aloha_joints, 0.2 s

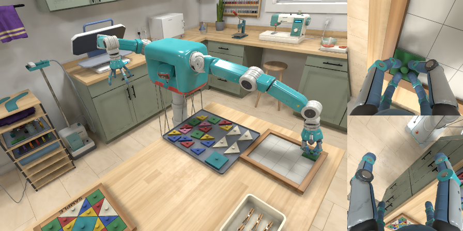R joints 106 35 -69 89 109 -98 -11, 417 -40 297, 0 0 -100, 0 100 0, 126, tips 0 -73 123, 72 0 123, 0 72 123, -72 0 123. L joints 16 92 -127 26 26 54 -126, 29 927 36, 2 25 -97, 88 -47 -10, 21, tips 0 17 122, 19 0 123, 0 -18 122, -15 0 121. Torso joints 515. Base. Camera 922 1034 766, -53 -64 -56, -73 68 -10
[0.287, 1.612, -2.211, 0.454, 0.461, 0.949, -2.197, 0.16, 0.000, 0.017, 0.122, 0.019, 0.000, 0.123, 0.000, -0.018, 0.122, -0.015, 0.000, 0.121, 1.842, 0.607, -1.212, 1.555, 1.905, -1.707, -0.195, 1.00, 0.000, -0.073, 0.123, 0.072, 0.000, 0.123, 0.000, 0.072, 0.123, -0.072, 0.000, 0.123, 0.515, 0.000, 0.000, 0.000]

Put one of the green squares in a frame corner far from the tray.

[0.292, 1.614, -2.212, 0.456, 0.456, 0.950, -2.195, 0.19, 0.000, 0.020, 0.123, 0.018, 0.000, 0.123, 0.000, -0.018, 0.122, -0.019, 0.000, 0.123, 1.843, 0.606, -1.212, 1.554, 1.905, -1.707, -0.195, 1.00, 0.000, -0.073, 0.123, 0.072, 0.000, 0.123, 0.000, 0.072, 0.123, -0.072, 0.000, 0.123, 0.515, 0.000, 0.000, 0.000]
